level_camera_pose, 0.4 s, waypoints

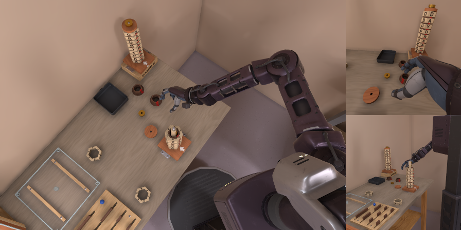R -25 944 362, -48 82 -32, -56 0 83, 54, tips 13 6 105, 20 73 106, 6 73 106, -8 34 56, -18 32 50. Base. Camera 1083, 0 95 32, 100 0 0
R494736341452582468444500583054t500500500i500500500m500500500r500500500l500500500 B500500500

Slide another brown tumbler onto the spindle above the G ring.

R481757358445582482468500595053i500498500m500499499l500501499
